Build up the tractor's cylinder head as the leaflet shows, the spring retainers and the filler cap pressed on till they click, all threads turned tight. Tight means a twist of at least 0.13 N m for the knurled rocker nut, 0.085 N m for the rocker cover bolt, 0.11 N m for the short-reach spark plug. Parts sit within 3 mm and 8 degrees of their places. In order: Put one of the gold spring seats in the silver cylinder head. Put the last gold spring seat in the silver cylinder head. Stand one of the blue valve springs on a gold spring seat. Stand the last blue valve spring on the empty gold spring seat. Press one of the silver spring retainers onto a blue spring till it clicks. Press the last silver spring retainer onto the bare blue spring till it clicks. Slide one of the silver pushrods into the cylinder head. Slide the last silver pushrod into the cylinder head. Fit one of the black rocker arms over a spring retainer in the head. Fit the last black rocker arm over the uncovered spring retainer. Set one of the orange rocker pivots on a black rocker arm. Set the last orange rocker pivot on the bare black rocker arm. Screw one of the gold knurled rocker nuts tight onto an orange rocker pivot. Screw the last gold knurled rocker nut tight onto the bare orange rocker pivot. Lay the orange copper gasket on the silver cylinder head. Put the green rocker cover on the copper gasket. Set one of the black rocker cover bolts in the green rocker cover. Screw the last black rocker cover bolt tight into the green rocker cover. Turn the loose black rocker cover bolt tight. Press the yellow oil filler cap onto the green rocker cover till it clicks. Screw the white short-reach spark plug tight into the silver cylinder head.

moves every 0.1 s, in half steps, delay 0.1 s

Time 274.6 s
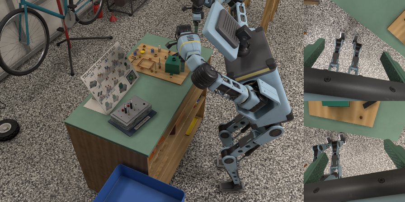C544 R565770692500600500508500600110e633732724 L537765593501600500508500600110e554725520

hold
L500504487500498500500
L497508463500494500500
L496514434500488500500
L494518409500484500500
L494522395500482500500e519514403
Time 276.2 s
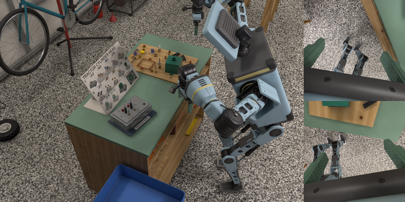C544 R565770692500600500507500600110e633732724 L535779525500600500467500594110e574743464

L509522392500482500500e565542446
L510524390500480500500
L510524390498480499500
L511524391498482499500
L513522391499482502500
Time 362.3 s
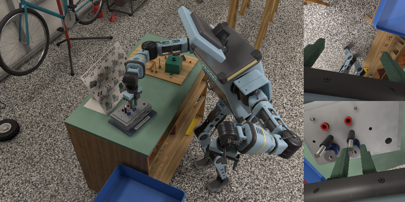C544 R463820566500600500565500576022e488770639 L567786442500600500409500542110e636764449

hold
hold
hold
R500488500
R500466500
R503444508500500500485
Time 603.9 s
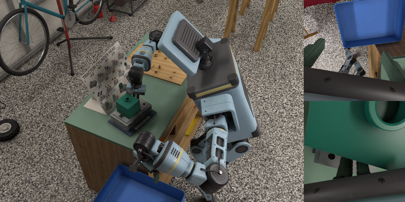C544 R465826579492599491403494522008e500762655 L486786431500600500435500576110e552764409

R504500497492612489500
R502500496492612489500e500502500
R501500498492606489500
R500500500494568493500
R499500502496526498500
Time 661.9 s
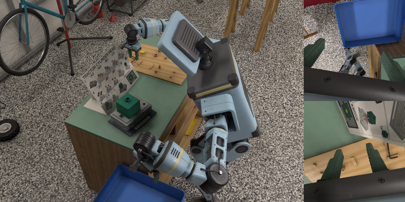C544 R460806669502600504418499557046e533758690 L486786431500600500435500576110e552764409

R516536598499494502500e532512517
R515536600498494499500
R515538600498494499500
R516538598499494502500
R514536597499494502500
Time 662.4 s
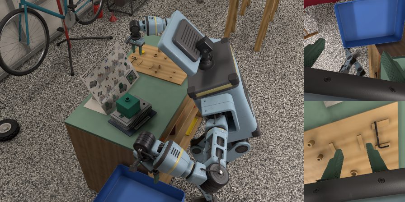C544 R465817699501600502414500551046e542763694 L486786431500600500435500576110e552764409

R514536602499494502500
R515538600499492502500
R515538600499492502500
R512538587499494502500
R509538570500496500500
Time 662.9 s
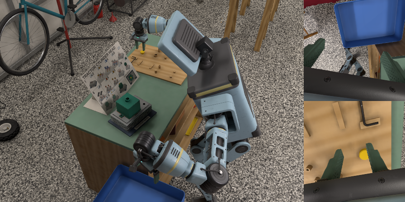C544 R469826723500600500411500546046e540766693 L486786431500600500435500576110e552764409

R507538547
R502538523502498501500
R500530509
R499514502
hold
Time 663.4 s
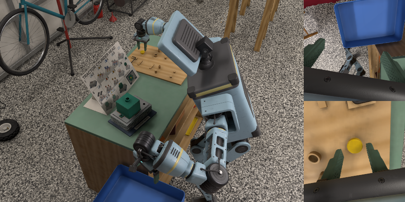C544 R471836734500600500410500544046e533771690 L486786431500600500435500576110e552764409

hold
hold
R498512499
R498526499
R498530499
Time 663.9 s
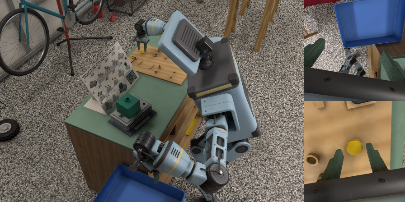C544 R470839734500600500410500544046e532772689 L486786431500600500435500576110e552764409

R500526500
R500514500
hold
hold
R500500500500500500477
hold
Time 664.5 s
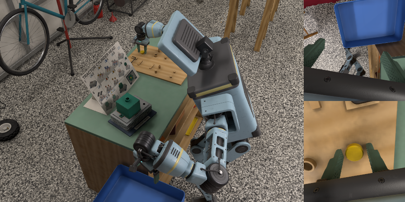C544 R470842734500600500410500544046e531774688 L486786431500600500435500576110e552764409

hold
hold
hold
hold
R500480500e502482505
R499460497
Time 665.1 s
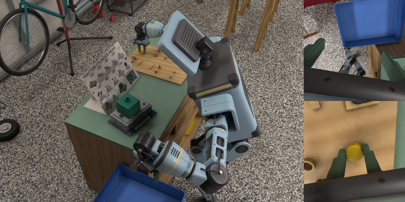C544 R471842734500600500410500544033e531774688 L486786431500600500435500576110e552764409

R499460479500496500500
R497470459500492500500
R496476434500488500500
R491476414498486499500
R491474401498484499500
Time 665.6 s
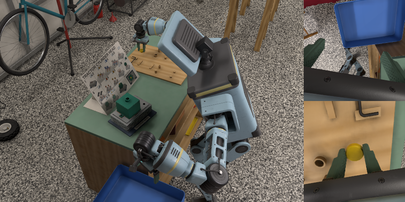C544 R470833724500600501407500538033e541767694 L486786431500600500435500576110e552764409

R489472396498482499500
R490474394498480499500e509484504
R491474396498482499500
R491472396500482500500
R489474396500482500500
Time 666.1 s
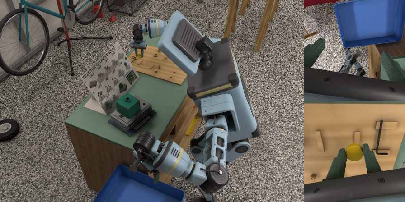C544 R467827699500600500403500524033e544765695 L486786431500600500435500576110e552764409

R490472394498482499500
R491474396498482499500
R489474396500480500500e469486486
R489474396500480500500e460486481
R489472396498482499500e459486479 Le500500500
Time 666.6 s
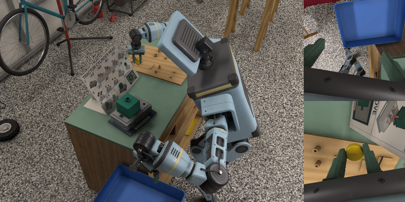C544 R464819668500600501400500505033e536762692 L486786431500600500435500576110e552764409

R492472395498482499500e456488475
R489470396500482500500e451482468
R491478396500482500500e448486465
R489472396499482502500e446484459
R492476395498482499500e444484454
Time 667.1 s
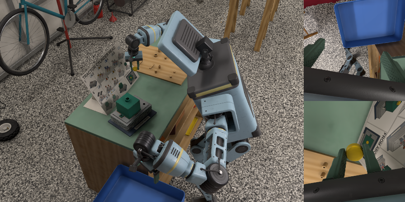C544 R462811640500600500401500488033e523758683 L486786431500600500435500576110e552764409

R490470394498482499500
R489472396500482500500
R491474396500482500500
R491474396500482500500
R491474396500482500500e453478431
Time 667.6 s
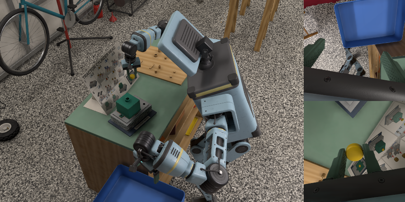C544 R459804612500600500404500471033e508754668 L486786431500600500435500576110e552764409

R491472396500482500500e455478426
R491472396499482502500e458480421
R489474396499482502500e463482419
R489474396498482499500e467482414
R490474398498482499500
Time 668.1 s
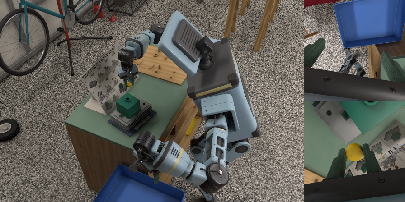C544 R457797586500600500410500457033e499749651 L486786431500600500435500576110e552764409

R491482414499484502500
R496498434500488500500
R496514461500494500500
R498528481
R500522496499498502500
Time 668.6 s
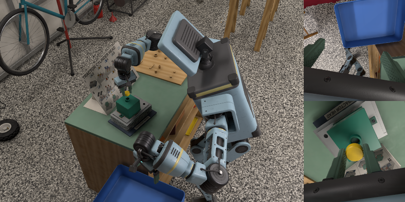C544 R455796566500600500416500446033e493749632 L486786431500600500435500576110e552764409

R500510500
R499500502500500500500
R500500500
hold
hold
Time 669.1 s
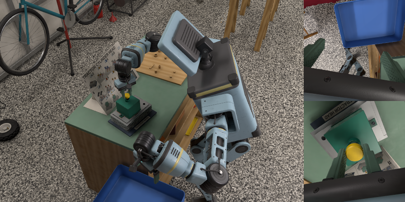C544 R455798565500600500416500446033e493750632 L486786431500600500435500576110e552764409

R499506502
R501512503
R501518503
R500520500
R500514500
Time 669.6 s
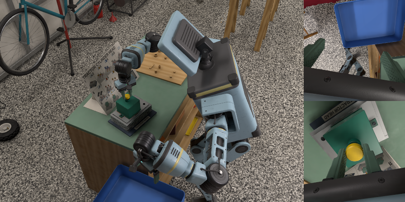C544 R455800566500600500416500446033e493751633 L486786431500600500435500576110e552764409

hold
hold
hold
R499508502
R499516502
R499522502e501500503
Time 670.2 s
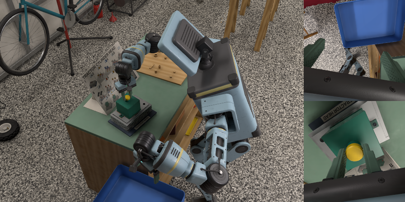C544 R455802566500600500416500446033e493752633 L486786431500600500435500576110e552764409

R499528502e499506502
R499530502
hold
hold
hold
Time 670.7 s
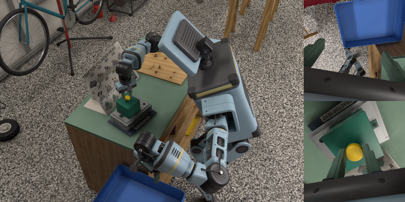C544 R455803565499600499416499446033e493752633 L486786431500600500435500576110e552764409

R499520502
R499510502
R499504502
R499496502
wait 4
R499494502501500498510
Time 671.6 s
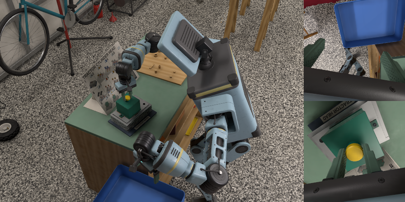C544 R455803565500600500416499446033e493752633 L486786431500600500435500576110e552764409

hold
hold
R500502500
R500490500
R501468503
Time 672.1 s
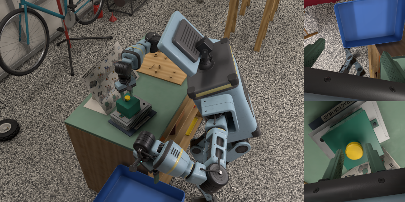C544 R455802566500600500416500446043e493751633 L486786431500600500435500576110e552764409

R505460513500502500490
R509468533
R517488559500504500500e517492559
R523504584500508500500e525498583
R527514599500510500500e533508595
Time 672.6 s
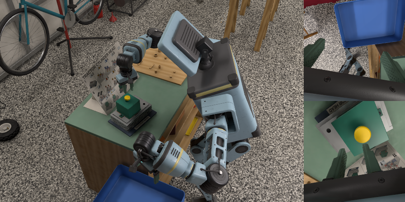C544 R457795575500600500415500448033e495748639 L486786431500600500435500576110e552764409

R529518604500510500500e539512596
R531516605500510500500e548510595
R530518607501510498500
R530518607501508498500
R531518605500508500500
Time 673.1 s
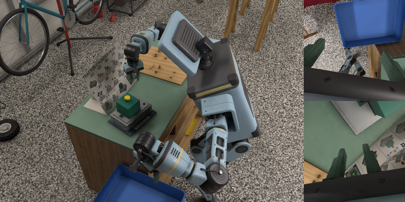C544 R465799603500600500410500456033e507751665 L486786431500600500435500576110e552764409

R531518605500510500500
R529516604501510498500e572512569
R529516604501510498500e573510561
R529516604500508500500e576514555
R531518607500508500500e578518550
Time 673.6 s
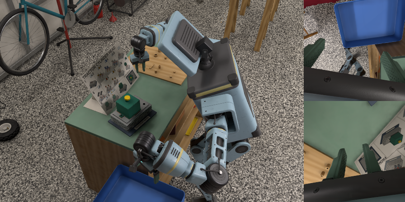C544 R474804634500600499406500465033e530756688 L486786431500600500435500576110e552764409

R530518607500510500500e577518543
R529516604501510498500
R531518605503510499500
R531516605502510501500
R531518605500510500500
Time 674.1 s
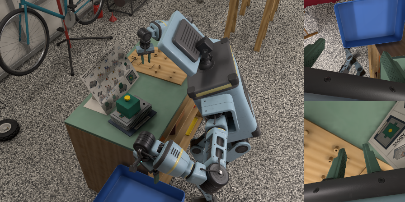C544 R482809660500600500404500472033e547760696 L486786431500600500435500576110e552764409

R530518607500510500500
R530518607500508500500
R529516604500508500500
R529516604502510501500
R529516604502510501500
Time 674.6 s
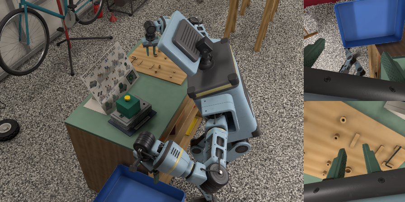C544 R490813688500600499402500481033e565764700 L486786431500600500435500576110e552764409

R530516607500510500500
R531518605501510498500
R531518605503510499500
R528516606502510501500
R528516606500510500500
